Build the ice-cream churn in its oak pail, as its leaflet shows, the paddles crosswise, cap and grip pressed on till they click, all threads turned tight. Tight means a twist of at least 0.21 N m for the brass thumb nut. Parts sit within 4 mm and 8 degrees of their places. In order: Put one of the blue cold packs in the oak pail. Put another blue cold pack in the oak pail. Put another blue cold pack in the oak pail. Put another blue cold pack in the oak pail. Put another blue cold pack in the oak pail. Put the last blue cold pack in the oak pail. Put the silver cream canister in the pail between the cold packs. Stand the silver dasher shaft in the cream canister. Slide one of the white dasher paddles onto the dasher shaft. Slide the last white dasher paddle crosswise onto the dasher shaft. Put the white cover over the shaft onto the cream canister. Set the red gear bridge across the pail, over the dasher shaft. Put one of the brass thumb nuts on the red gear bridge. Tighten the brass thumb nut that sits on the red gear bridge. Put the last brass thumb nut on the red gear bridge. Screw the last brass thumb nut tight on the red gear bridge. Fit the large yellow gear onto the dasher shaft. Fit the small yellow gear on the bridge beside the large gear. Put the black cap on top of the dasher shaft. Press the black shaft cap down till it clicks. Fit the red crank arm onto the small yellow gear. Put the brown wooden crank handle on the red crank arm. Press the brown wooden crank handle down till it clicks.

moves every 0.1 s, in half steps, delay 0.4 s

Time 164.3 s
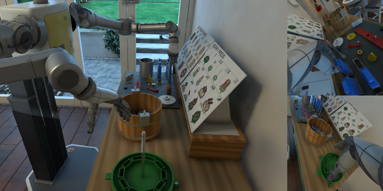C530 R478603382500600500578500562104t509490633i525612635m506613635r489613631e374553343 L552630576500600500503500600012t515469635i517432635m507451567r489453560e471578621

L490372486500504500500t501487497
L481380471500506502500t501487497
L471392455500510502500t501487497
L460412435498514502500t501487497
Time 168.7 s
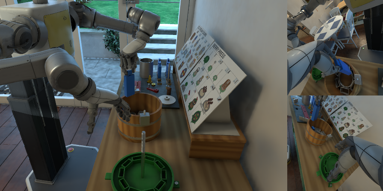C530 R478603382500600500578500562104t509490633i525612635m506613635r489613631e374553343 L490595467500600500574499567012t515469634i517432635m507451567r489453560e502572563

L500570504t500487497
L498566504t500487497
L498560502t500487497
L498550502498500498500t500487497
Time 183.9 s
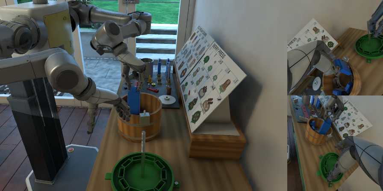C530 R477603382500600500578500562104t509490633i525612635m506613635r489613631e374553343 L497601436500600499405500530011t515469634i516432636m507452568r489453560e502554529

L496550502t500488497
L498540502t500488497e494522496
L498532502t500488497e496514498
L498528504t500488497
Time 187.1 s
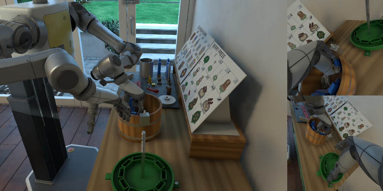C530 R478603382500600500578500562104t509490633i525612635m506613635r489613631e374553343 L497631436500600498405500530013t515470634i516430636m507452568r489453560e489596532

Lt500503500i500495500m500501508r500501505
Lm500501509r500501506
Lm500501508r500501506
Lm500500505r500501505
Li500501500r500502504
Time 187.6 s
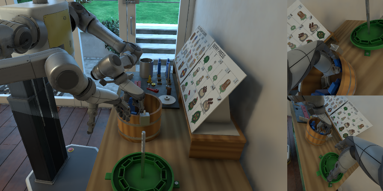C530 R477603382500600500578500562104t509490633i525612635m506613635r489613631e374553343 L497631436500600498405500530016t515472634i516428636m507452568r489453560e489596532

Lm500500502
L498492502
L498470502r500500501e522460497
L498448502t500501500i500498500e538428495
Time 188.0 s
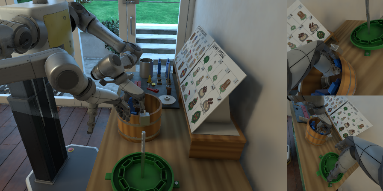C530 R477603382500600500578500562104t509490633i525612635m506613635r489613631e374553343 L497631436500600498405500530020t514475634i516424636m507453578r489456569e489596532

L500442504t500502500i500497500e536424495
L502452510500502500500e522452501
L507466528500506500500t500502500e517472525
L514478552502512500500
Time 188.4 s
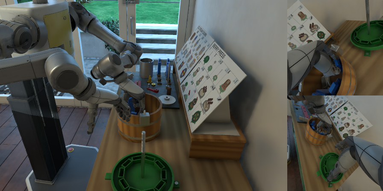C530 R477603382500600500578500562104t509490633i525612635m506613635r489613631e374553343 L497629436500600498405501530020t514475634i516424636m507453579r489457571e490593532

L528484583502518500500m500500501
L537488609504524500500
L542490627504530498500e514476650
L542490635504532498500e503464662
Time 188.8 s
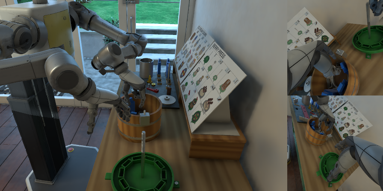C530 R477603382500600500578500562104t509490633i525612635m506613635r489613631e374553343 L498620438500600498405501532023t514476634i516421636m507453580r489457571e496582534

L542488637504532498500
L544488635504530500500
L546488635504530500500
L544488635502530498500e446444650
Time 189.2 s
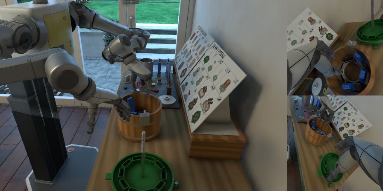C530 R478603382500600500578500562104t509490633i525612635m506613635r489613631e374553343 L505617459501600500412501547024t514477634i516421636m507453580r489457571e500579558

L544488637502532498500
L544488637504532498500
L546488635502530498500
L546488635502530496500
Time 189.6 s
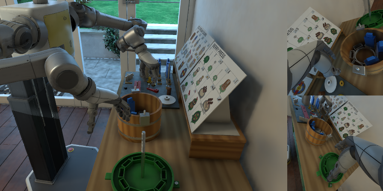C530 R477603382500600500578500562104t509490633i525612635m506613635r489613631e374554343 L515615487502600502425500566024t514477634i516421636m507453580r489457571e494571592

L544488637502532496500
L544488637502532496500
L546488637502530498500
L546488635504530498500
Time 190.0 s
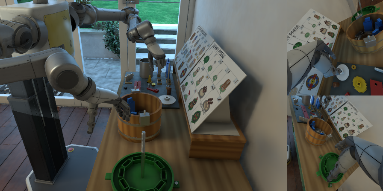C530 R477603382500600500578500562104t509490633i525612635m506613635r489613631e374554343 L524613515505600503442500582024t514477634i516421636m507453580r489457571e480557619

L544488635504532496500
L542490635502534496500
L542490635502534498500e494504504
L540490631502532498500e506510496
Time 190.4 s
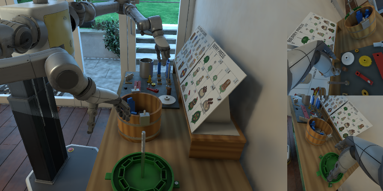C530 R477603382500600500578500562104t509490633i525612635m506613635r489613631e374553343 L533611540508600503459501591024t514477634i516421636m507453580r489457571e466542632

L537496615502528498500e520516489
L529510595502524498500
L518538565502518500500
L509564536504510500500
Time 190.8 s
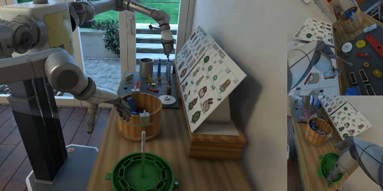C530 R478603382500600500578500562104t509490633i525612635m506613635r489613631e374553343 L544608572512599501483501599024t514477634i516421636m507453580r489457571e461540635

L502566514
L498552502502502500500
L496528498
R496498500
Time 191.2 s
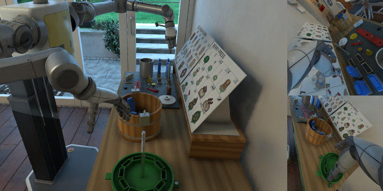C530 R478603382500600500578500562104t509490633i525612635m506613635r489613631e374553343 L551610592514599498500502600024t514477634i516421636m507453580r489457571e464544634

hold
L498498500
L498504500
L498520500
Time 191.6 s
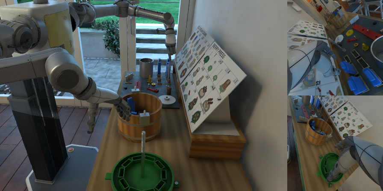C530 R478603382500600500578500562104t509490633i525612635m506613635r489613631e374553343 L552621594514599499502501600024t514477634i516421636m507453580r489457571e466550632

L498536500
L498538500e512514490
L498532498e512510490
L498524500e510514492
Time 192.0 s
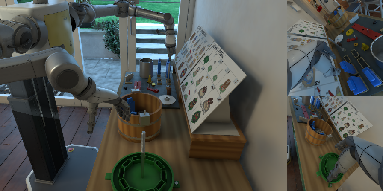C530 R477603382500600500578500562104t509490633i525612635m506613635r489613631e374553343 L552622594514599499502500600024t514477634i516421636m507453580r489457571e466550632

L496518500
L496510500
L498502500
hold
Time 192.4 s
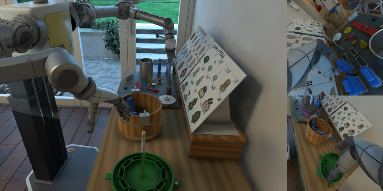C530 R478603382500600500578500562104t509490633i525612635m506613635r489613631e374553343 L552630594514599499502500600024t514477634i516421636m507453580r489457571e467552631

Lt501498500i500503500
Lt501495500i500506500
hold
Lt501495500i500506500
Lt501496500i500506500
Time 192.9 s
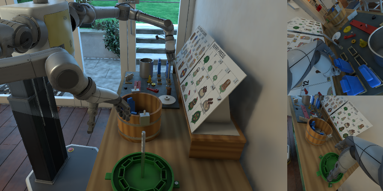C530 R477603382500600500578500562104t509490633i525612635m506613635r489613631e374553343 L552632594514599499502500600024t514477634i516421636m507453580r489457571e467554631

Lt501496500i500506500
Lt500496500i500507500
Lt500499500i500504499
Lt500495499i501507498m500500498r500500499
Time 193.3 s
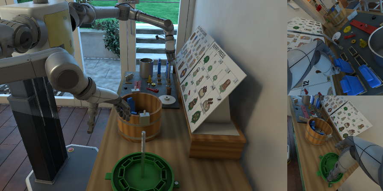C530 R478603382500600500578500562104t509490633i525612635m506613635r489613631e374553343 L552632594514599499502500600016t515472634i517427636m507453580r489457571e467554631

Lt501490497i502511496m500500496r500500497
Lt501487496i502511496
Lt501486497i502512497m500500496r500500497
Lt501487497m500500497r500500497
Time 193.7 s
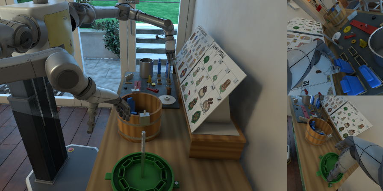C530 R477603382500600500578500562104t509490633i525612635m506613635r489613631e374553343 L552632594514599499502500600012t515470635i516431636m507453580r489457571e467554631

Lt501488497m500500497r500500497
Lt501488497m500500497r500500497
Lt501488497m500500497r500499497
Lt501488497m500500497r500499497
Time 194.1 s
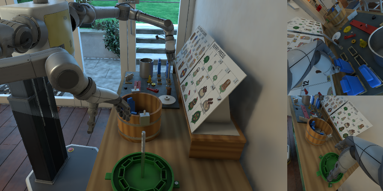C530 R478603382500600500578500562104t509490633i525612635m506613635r489613631e374553343 L552632594514599500502500600011t515470634i517432635m507453576r489457568e467554631

L498498498t501488497m500500497r500499497
Lt501488497m500500497r500499497
Lt501488497i501513496m500499497
hold
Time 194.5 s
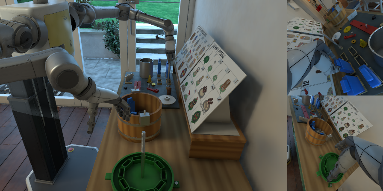C530 R478603382500600500578500562104t509490633i525612635m506613635r489613631e374553343 L552632594514599499502500600011t515469634i517432636m507453573r489456565e467554631

Lt501488497r500498499
hold
L498490500t501488497
L496480500t501488497
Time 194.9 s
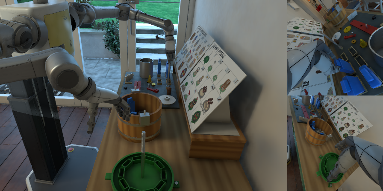C530 R478603382500600500578500562104t509490633i525612635m506613635r489613631e374553343 L552632594514599499502500600011t515469634i517432636m507453569r489455561e467554631

L498458500t501488497i502513496
L498438500t501488497
L498412500t501488497
L496392498t501488497e498450504
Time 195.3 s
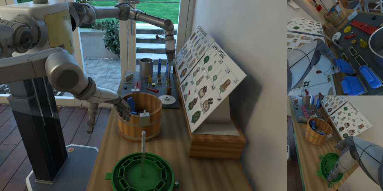C530 R478603382500600500578500562104t509490633i525612635m506613635r489613631e374553343 L552631594514599499502500600011t515469634i516432636m507452568r489453560e467554631

L496374494t501488497
L494368486t501488497
L491376472t501488497
L487388454500498502500t501488497
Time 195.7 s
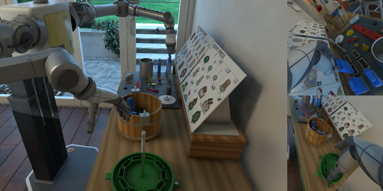C530 R478603382500600500578500562104t509490633i525612635m506613635r489613631e374553343 L552617594515599500502500600011t515469634i516432636m507452568r489453560e465549632

L482410429500496502500t501488497e504464492
L477434409500496500500t501488497e504470492
L473460391500494500500t500488497e508482490
L470482379498494500500t500488497e520492485
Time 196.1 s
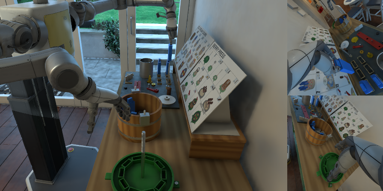C530 R477603382500600500578500562104t509490633i525612635m506613635r489613631e374553343 L551594591515599500502500600011t515469634i516432636m507452568r489453560e463538633

L468500371498494500500t500488497e527500481
L468510369498494500500t500488497e535504475
L468516367498494500500t500488497e541508469
L468518367498494500500t500488497e547512463
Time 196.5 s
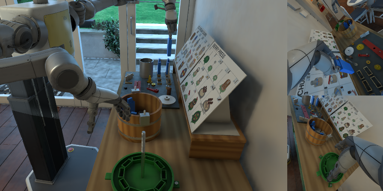C530 R477603382500600500578500562104t509490633i525612635m506613635r489613631e374553343 L546579570514599501498499600011t515469634i516432636m507452568r489453560e463531632

L468518369498494498500t500488497e551510455
L466518369498492498500t500488497
L466520369498492498500t500488497
L468518367498494500500t500488497
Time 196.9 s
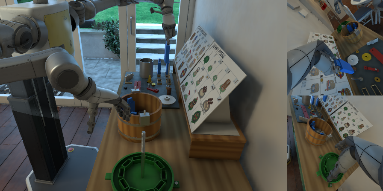C530 R478603382500600500578500562104t509490633i525612635m506613635r489613631e374553343 L540582542513599502494499600011t515469634i516432636m507452568r489453560e470531627

L468520367498494500500t500488497
L468520367498494498500t500488497e565522408
L468518369498494498500t500488497e561524400
L468518371498494498500t500488497e555526398
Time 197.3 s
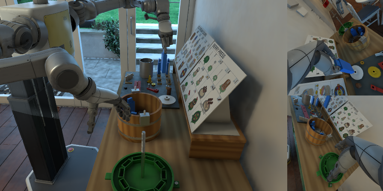C530 R478603382500600500578500562104t509490633i525612635m506613635r489613631e374553343 L534586515514599502488499599011t515469634i516432636m507452568r489453560e481533617

L470518375498494498500t500488497e549530389
L471516383498494498500t500488497e539524395
Re504498500 L475514401498494498500t500488497
L480512421498494498500t500488497
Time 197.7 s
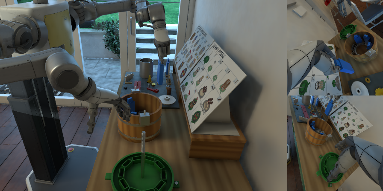C530 R478603382500600500578500562104t509490633i525612635m506613635r489613631e374553343 L528589490513599503484499599011t515469634i516432636m507452568r489453560e494537599

L486506444t500488497
L491508466t500488497
L496500484t500488497
Lt500488497
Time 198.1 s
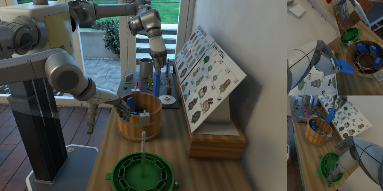C530 R478603382500600500578500562104t509490633i525612635m506613635r489613631e374553343 L522593463514599503480500598011t515469634i516432636m507452568r489453560e502541577

L498498502t500488497
Lt500488497
Lt500488497
Lt500488497
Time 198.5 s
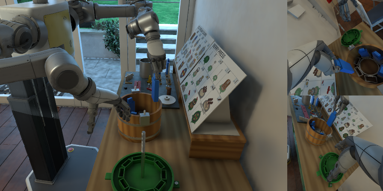C530 R478603382500600500578500562104t509490633i525612635m506613635r489613631e374553343 L520594456514599503479500598011t515469634i516432636m507452568r489453560e504543569

Lt500488497
L498498504t500488497
Lt500488497
Lt500488497
Lt500488497
Lt500488497
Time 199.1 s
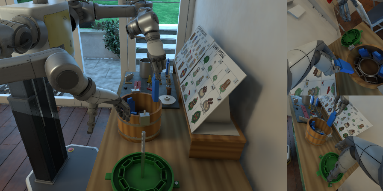C530 R478603382500600500578500562104t509490633i525612635m506613635r489613631e374553343 L520595456514599503479500598011t515469634i516432636m507452568r489453560e504543569

L498498504t500488497
L498504504t500488497
L498512504t500488497
L498524504t500488497
L498536502t500488497
L498554502t499488497
L496566502t499488497
L496570504t499488497
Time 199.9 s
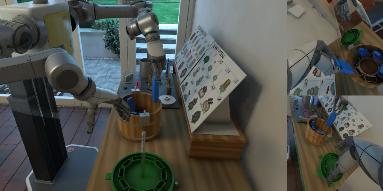C530 R477603382500600500578500562104t509490633i525612635m506613635r489613631e374553343 L520595457514599503479500598011t515469634i516432636m507452568r489453560e504545569

L498568504t499488497
L498564504t499488497
L498556502t499488497
L498544502t499488497
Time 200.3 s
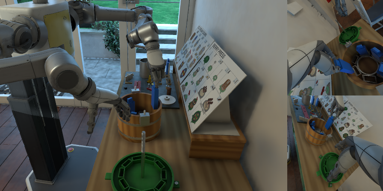C530 R478603382500600500578500562104t509490633i525612635m506613635r489613631e374553343 L520607457514599503479500598011t515470634i516432636m507452568r489453560e504552569

L498534502t499488497
L498528502t499488497
L498524502t499488497
L496520502t499488497
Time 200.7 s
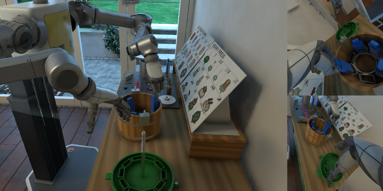C530 R478603382500600500578500562104t509490633i525612635m506613635r489613631e374553343 L520621457514599503479500598011t515470634i516432636m507452568r489453560e503563568

L498518502t499488497
L498512502t499488496
L498506504t499488496
L498502504t499487497
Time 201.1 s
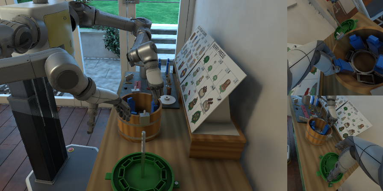C530 R477603382500600500578500562104t509490633i525612635m506613635r489613631e374553343 L520628457514599503479500598011t515470634i516432636m507452568r489453560e502568568

Lt499487497
L498498502t499487497
Lt499487497
Lt499488497
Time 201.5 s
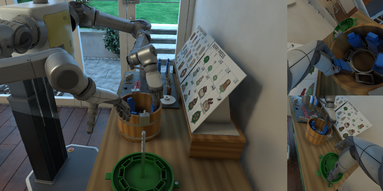C530 R478603382500600500578500562104t509490633i525612635m506613635r489613631e374553343 L520631457514599503479500598011t515470634i516433636m507452568r489453560e501570568

Lt499487497e492532498
Lt499487497e482564497
Lt499487497e474582493
Lt499487497e468584489
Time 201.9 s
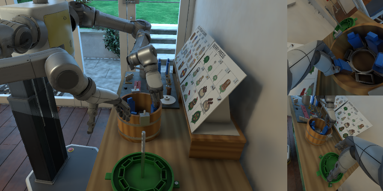C530 R478603382500600500578500562104t509490633i525612635m506613635r489613631e374553343 L520631457514599503479500598011t515470634i516433636m507452568r489453560e501571568

Lt499487497e466580485
Lt499487497
Lt499487497
Lt499488496e498506494
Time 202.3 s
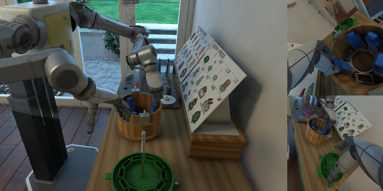C530 R478603382500600500578500562104t509490633i525612635m506613635r489613631e374553343 L520631457514599503479500598011t515470634i516433636m507452568r489453560e498581568

Lt499487496
Lt499487497
Lt499491498i501508498
Lt500497500i501502500
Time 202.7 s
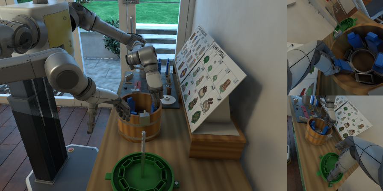C530 R477603382500600500578500562104t509490633i525612635m506613635r489613631e374553343 L520631457514599503479500598011t515470634i516433636m507452568r489453560e494591567

Lt500501500i500499500
hold
Lt500501500
Lt500501500i500499500
